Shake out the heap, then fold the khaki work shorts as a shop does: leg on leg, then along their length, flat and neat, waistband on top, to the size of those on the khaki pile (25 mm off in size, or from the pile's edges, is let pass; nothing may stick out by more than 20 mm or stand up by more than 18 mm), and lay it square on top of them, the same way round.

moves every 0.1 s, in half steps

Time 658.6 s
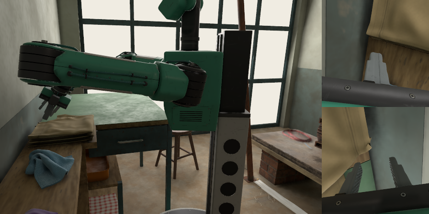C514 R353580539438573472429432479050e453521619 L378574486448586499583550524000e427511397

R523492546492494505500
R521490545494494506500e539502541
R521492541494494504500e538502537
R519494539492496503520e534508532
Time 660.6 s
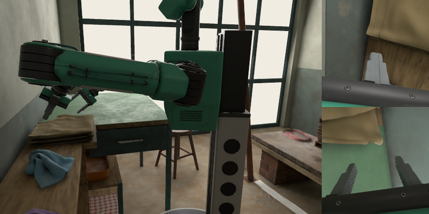C514 R373584580435553446446417484070e492535648 L378574486448586499583550524000e427510397

hold
hold
R504498500500500500530 L504494500502500498540
R506496502 L504490502504502496540
R508496507 L506484502506502496540
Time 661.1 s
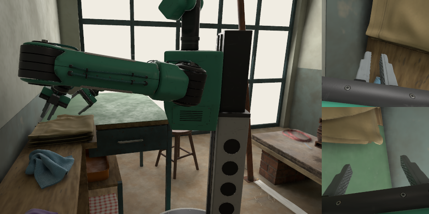C514 R373584580435553445446417484098e492535648 L378573487449586500584549525027e428510397

R511494511 L508478505506502498540
R513494513 L512470507506502498524
R515492515 L513466509506504498500
R517492517 L513460511506504498500
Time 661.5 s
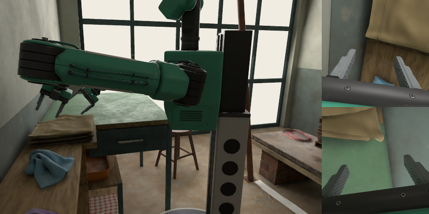C514 R375583583435553445447417484100e496535649 L380568488451587505585547525070e428509396

R519492519 L513458511506502496500
R519494519 L515456511506502496500
R519494519 L515454513506502498500e504480502
R521494517 L515454513506502498500e504480504
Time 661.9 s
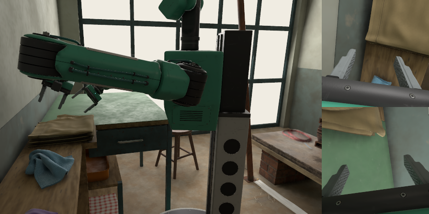C514 R379582588435552445447417484100e501535651 L383559491453588510586544526070e429505395

R523494516 L515454515506502496500e504482504
R521494515e516492505 L515456513506504496500
R521494511500498500510 L515456513506504498540
R523494510 L515456515506502498500
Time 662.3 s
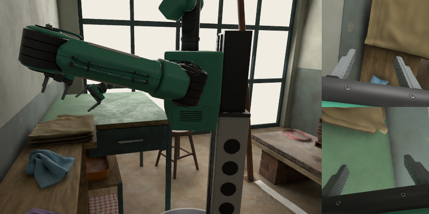C514 R382582591435552445447417484100e506533652 L385550494455588514588541525070e430501396

R525498510 L515456519508502497500
R525496512498500500500 L514452525508502497500
R527496512 L516450527508502497500
R529496510 L518446531508502497500
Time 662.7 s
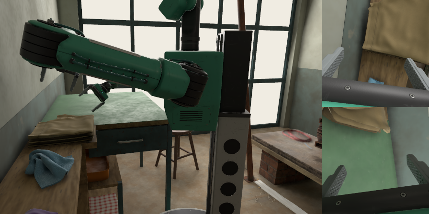C514 R388581594435552444447417485110e511533653 L388540500457588520589537526110e431498398

R531496512500498500500 L518444533508502497500
R531496512 L516442537508502497500
R531496512 L516442537508502497500
R531496510 L515442539508502497500
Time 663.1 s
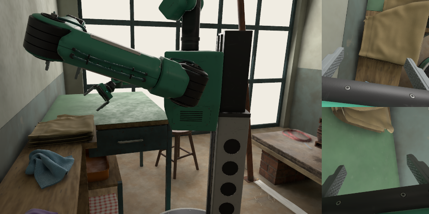C514 R395581597436552444447417484110e518532654 L392528508460588526590533527110e430494403

R531496512498500502500 L516444537508502497500
R529496510498498502500 L516446537508502497500
R527498510 L516450535508502497500e502478530
R525498510 L514454531508504497500
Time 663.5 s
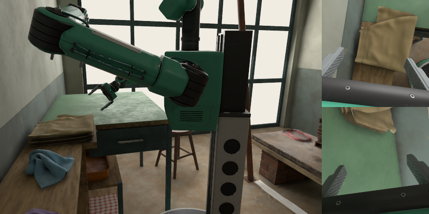C514 R401581600436551443448416485110e524531655 L394517517463587532592529528110e430489410

R524496508 L512458529508504497500
R520496505 L510464525508502497500
R516498505500498500500 L509470521508502497500
R512498503 L507478514508502497500
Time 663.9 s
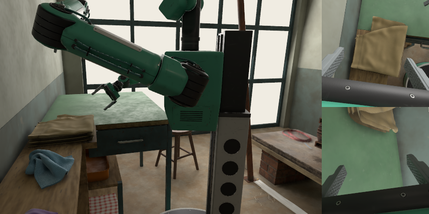C514 R405581602436551442448416484110e528530655 L396509522466586537593525527110e431487414

L505486508508502497500
R504496498 L504492502
hold
hold
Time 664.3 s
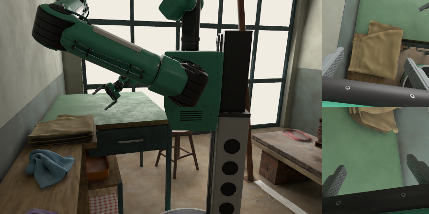C514 R405581602436551442448416484110e529530655 L397507524468586541594522527110e430487414

R502498500498500500500
hold
R502498498
hold
hold
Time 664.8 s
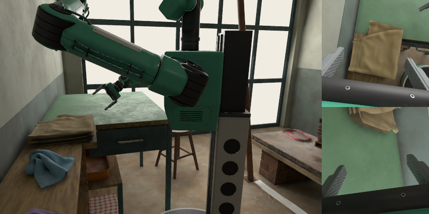C514 R405581602436550442448416485110e529530655 L397507524468586541594522527110e430487414

L502498496
L502498494
hold
hold
hold
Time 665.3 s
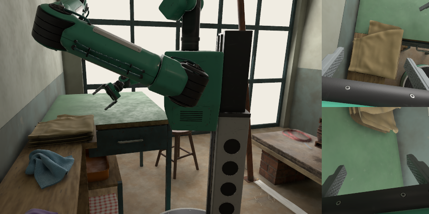C514 R405581602436550442448416485110e529530655 L397507524468586541594522527110e430488414

R503498492506502494460
R501498486511504487460
R499496478513506485460
R500494470511506485460
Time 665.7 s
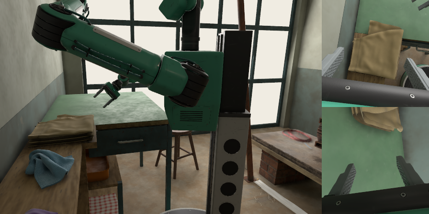C514 R405581600439559447441421481067e527530655 L397507524468586541594522527110e430488414

R501494462511506483463
R501494456513506483500
R499492452513506483500
R497492450513508485500
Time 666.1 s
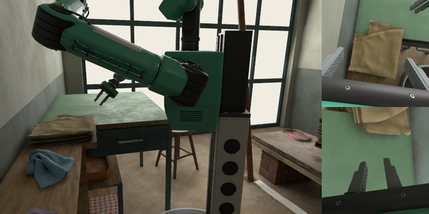C514 R405580592445570455431431478030e520531655 L397507524468586541594522527110e430488414

R497492450513508485500
R497494454511506483500e440496492
R497496458511506483500 L504498498
R499498462513506483470
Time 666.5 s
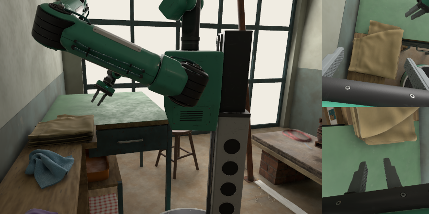C514 R404580582452580465422442476030e509530653 L397507524468586541594522527110e430487414

R498500466513506483500
R498502468513504483500
R496504470515504483500
R496506470515504483500
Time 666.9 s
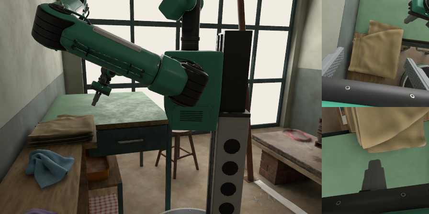C514 R403580576461589475414455474000e496530649 L397507524468586541594522527110e430487414

R496506470515502483500
R498508472515502483500
R498508476515504483500
R499510480515504483500e444490472
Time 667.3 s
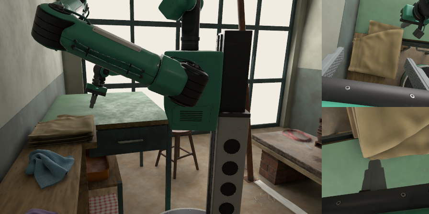C514 R402582570473595486409470472000e483529644 L397507524468586541594522527110e430487414

R499512486515504483500e448490472
R501512490513502485500e454496473
R501518492509502489500e467502480
R500524494505500492500e479506487
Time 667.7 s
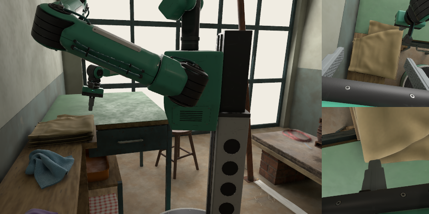C514 R402586568483598495406483472000e475528639 L397507524468586541594522527110e430487414

R502528498502500494500
R502530498
R502528498
R502522498500500500500
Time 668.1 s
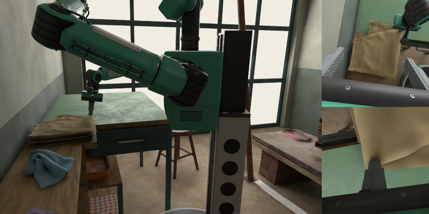C514 R401592568486599496405486471000e473530638 L397507524468586541594522527110e430487414

R502516498
R502512498
hold
hold
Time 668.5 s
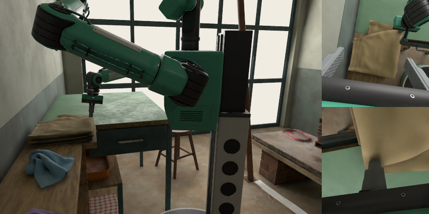C514 R402595568486599496405485471000e473531638 L397507524468586541594522527110e430487414

R500504500 L500500498
hold
R500494500
R500484500
R498472500
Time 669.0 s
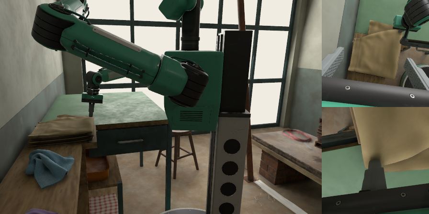C514 R402594568486599496405486471000e473531638 L397507524468586541594522527110e430487414

R498462498
R496462498
R494468498
R484480499
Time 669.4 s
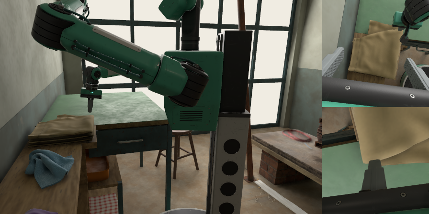C514 R400587568486599496405486471000e472528638 L397507524468586541594522527110e430487414

R476490498e481494489
R464496496e475494478
R452496495e468496476
R442496496
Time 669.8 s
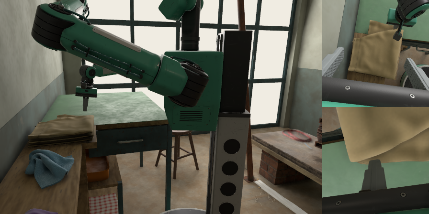C514 R393586568487599496405486471000e468527634 L397507524468586541594522527110e430487414

R434496496
R428496493
R426496493
R428496493502500502500
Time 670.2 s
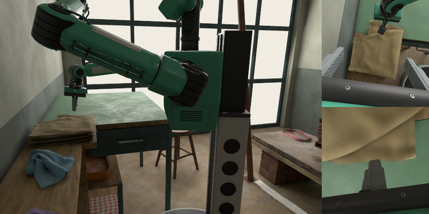C514 R378585567487599495405486471000e459528627 L397507524468586541594522527110e430487414

R430498493e455500453
R436498494e457498453
R442496496e461502453
R454496497e468504462
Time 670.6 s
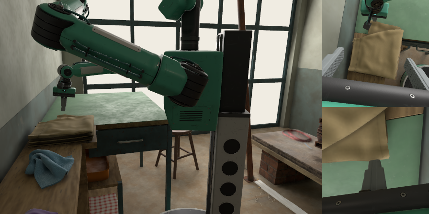C514 R363585566487599496405486471000e451528617 L397507524468586541594522527110e430487414

R466498496e476502468
R478506497
R484514497
R490522499
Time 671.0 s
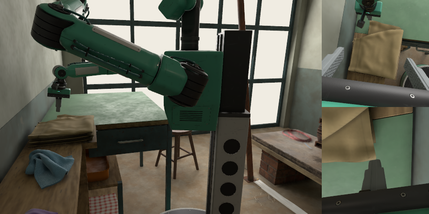C514 R358587565487599496405486471000e447529613 L397507524468586541594522527110e430487414

R494524500
R498522500
R500518502
R500514502
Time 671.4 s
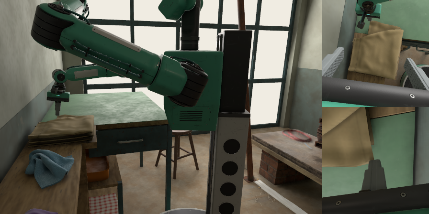C514 R356592566486599496405486471000e447531612 L397507524468586541594522527110e430487414

R502510502
R502508502
R502508502
R502510500
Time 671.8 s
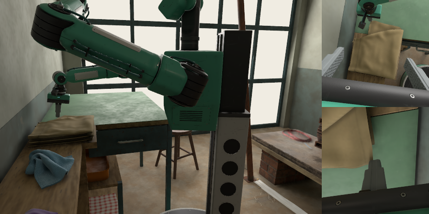C514 R356595566486599496405486471000e447533612 L397507524468586541594522527110e430487414

R502508498
R502506498
R502504498
hold
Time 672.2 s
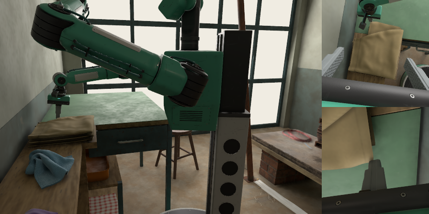C514 R356596567486599496405485471000e447533612 L397507524468586541594522527110e430487414

hold
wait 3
R502492498
R502484500
R502476500
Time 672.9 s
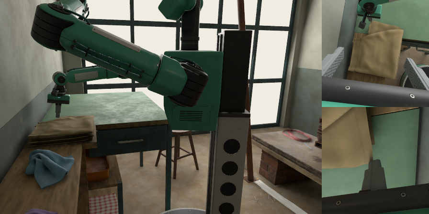C514 R356595567486599496405486471000e447533612 L397507524468586541594522527110e430487414

R502470502
R502468502
R502470502
R502472502
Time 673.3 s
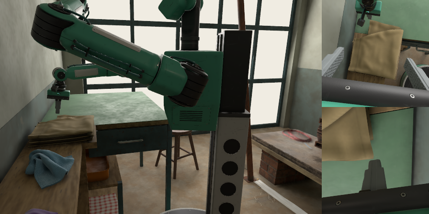C514 R356589567486599496405486471000e447531613 L397507524468586541594522527110e430487414

R502476504500500500540
R504480506496500506540e509490513
R505482508491498513540
R511482513489496515539
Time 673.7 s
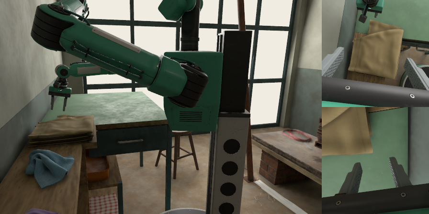C514 R356585569482598493406480471050e450529616 L397508523468586541594522527110e430487414

R517484517487496515500
R521484521487498515500
R524484526487498517500
R528486528487496517500
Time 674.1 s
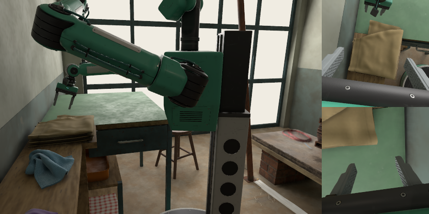C514 R361582575469593482411465472070e459530627 L397507524468586541594522527110e431487414

R530486528487496515500
R532486528487496515500
R534486528487496515500
R536490530487496515500
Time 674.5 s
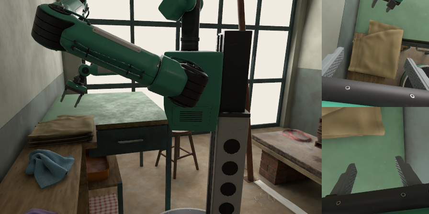C514 R367580581459587472416452473070e472533637 L397507524468586541594522527110e430487414

R536490528487498515500
R536492524487498515500
R537492520487496515540
R537494518489496513500
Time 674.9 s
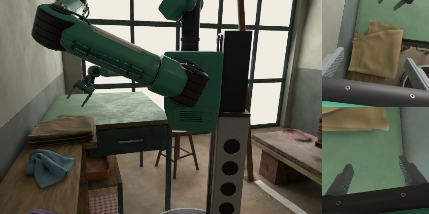C514 R375578587450579464423441477093e486535645 L397507524468586541594522527110e431488414

R539496519491496511500
R541500519493496512500
R545500521493496512500
R549502521491496509500
